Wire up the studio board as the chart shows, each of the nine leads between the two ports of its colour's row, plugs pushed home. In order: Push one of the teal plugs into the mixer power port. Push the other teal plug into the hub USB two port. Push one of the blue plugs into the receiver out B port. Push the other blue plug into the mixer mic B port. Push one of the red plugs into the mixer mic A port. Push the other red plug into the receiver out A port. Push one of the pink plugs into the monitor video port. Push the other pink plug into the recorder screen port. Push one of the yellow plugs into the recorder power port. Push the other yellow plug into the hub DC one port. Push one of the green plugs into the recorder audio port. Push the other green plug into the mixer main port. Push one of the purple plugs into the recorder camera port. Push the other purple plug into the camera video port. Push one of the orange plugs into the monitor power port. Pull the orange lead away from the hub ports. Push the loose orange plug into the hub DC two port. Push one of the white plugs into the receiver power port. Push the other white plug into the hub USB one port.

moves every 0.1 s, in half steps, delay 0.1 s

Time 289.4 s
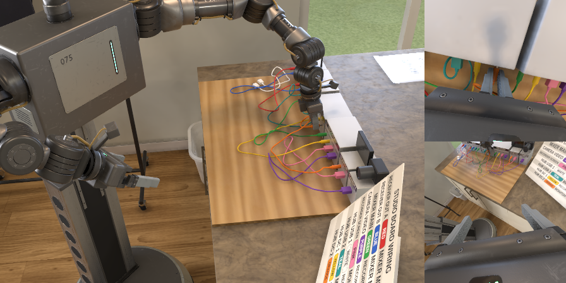C538 R449671441551566555574500432110e358597387 L578745575518598501508500400011e528644611

L515500501
L515500501
L518500502
L521500501
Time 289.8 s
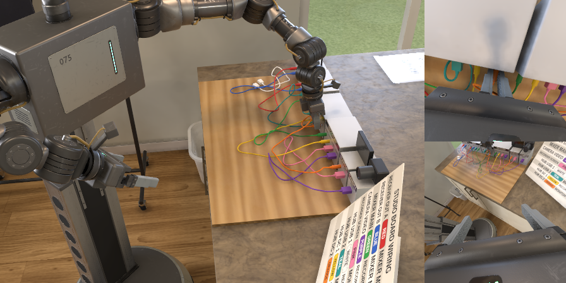C538 R449670441551566555574500432110e358597387 L579745575518598501507500400011e529644610

L525500502
L527500503
L525500502
L504504501500500500500
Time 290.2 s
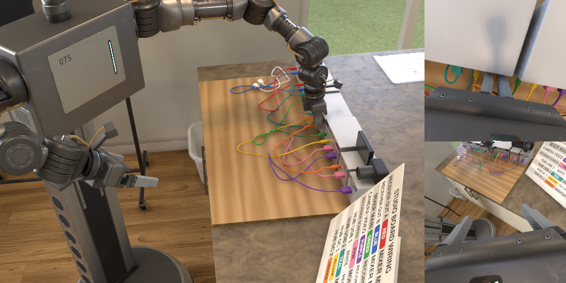C538 R449670441551566555574500432110e358597387 L580745575516599501507500400011e529645608

L504502499499500496500
hold
hold
hold
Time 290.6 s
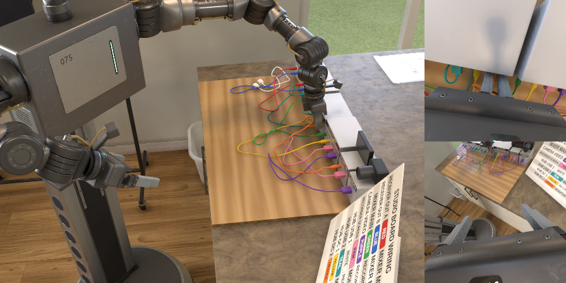C538 R449671442551566555574500432110e358597387 L580745575517599501507500400011e529644609

hold
L501500498501498496500
L496500499
L494500498
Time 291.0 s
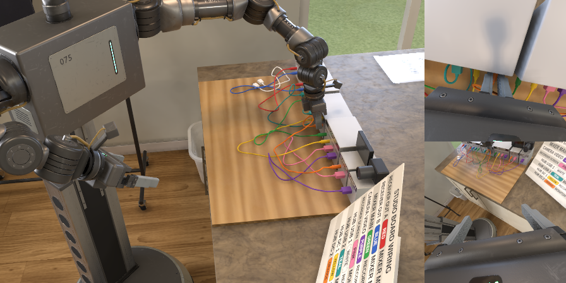C538 R449671441551566555574500432110e358597387 L580745575519598502508500400011e529644610

hold
hold
hold
hold
L498498499500500500500
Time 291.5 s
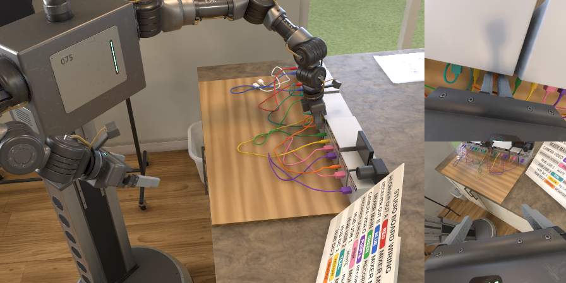C538 R449671441551566555574500432110e358597387 L580745575519598502508500400011e529644610

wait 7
L498498499500500500510
L498498499500500500508
hold
hold
L499498502
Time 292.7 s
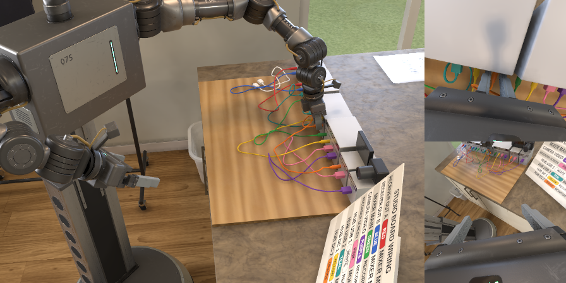C538 R449671441551566555574500432110e358597387 L580745575519598502508500400019e529644610

L497490501
L496476501499502502500
L494450498
L494430500499500502517
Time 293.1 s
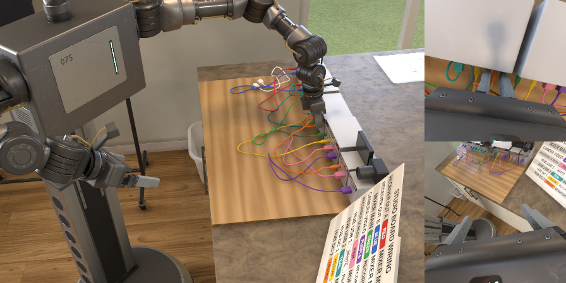C538 R449671441551566555574500432110e358597387 L579742575519598501507500400019e528642612

L494416500
L492418504500498500500
L488438515500494500500
L483458530500486500500
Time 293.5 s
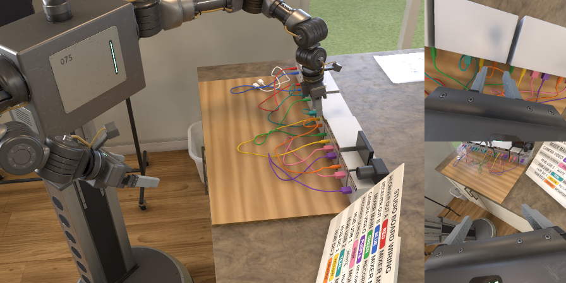C538 R449671441551566555574500432110e358597387 L578725576519598501508499400036e526636618

L472480556502472501500
L463494576502458501500
L454500594500446500500
L449500603500436500500
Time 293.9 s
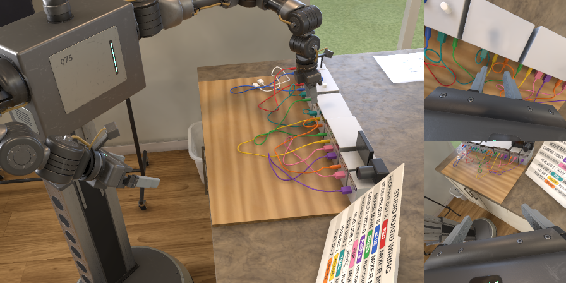C538 R449671441551566555574500432110e358597387 L571721588518598506531500405036e519636629

L447500607500432500500
L446500606500430500500
L448500605500430500500
L447500607499430502500
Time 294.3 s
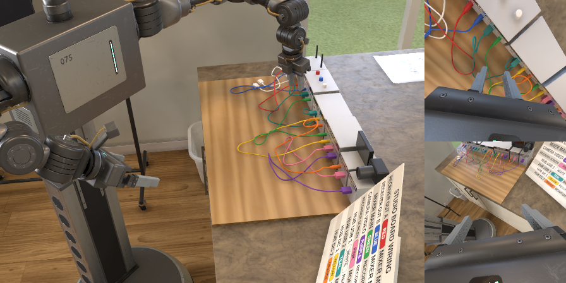C538 R449671441551566555574500432110e358597387 L560721610514598513572499431036e508637642

L447500607499430502500
L448500605502432501500
L446500606502432501500
Re500500500 L446502604500430500500e448490539
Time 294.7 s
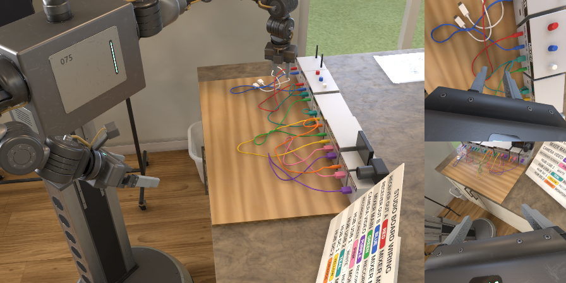C538 R449671441551566555574500432110e358597387 L550721632505598518596500474036e497637652

Re500500500 L446508604500432500500e453478532
L450516599502440501500e462472523
L459526585502452501500e474472514
L468532565500464500500e487478506
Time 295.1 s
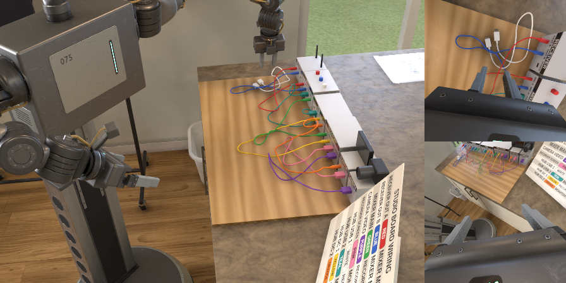C538 R449670442551566555574500432110e358597387 L539724653496598519598500520036e489632657

L479528541500478500500e495490502
L491518520e497496501
L495510507
hold
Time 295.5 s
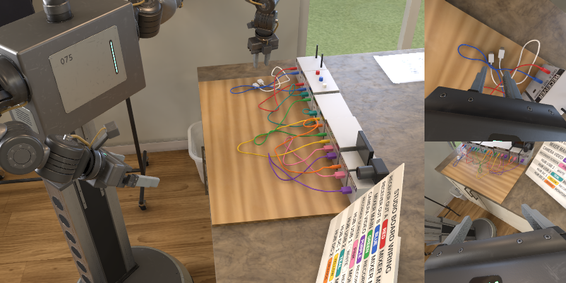C538 R449671441551566555574500432110e358597387 L535729661494598518594500533036e488630657

hold
hold
L505506504502498501497
L510514508504494501500
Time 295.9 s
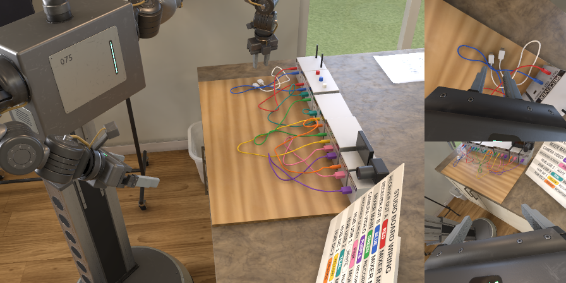C538 R449671441551566555574500432110e358597387 L535730661494598518594500533036e489631657

L516524514506492502500
L519530517508490503500
L516528514506492502500
L508522507504496501500
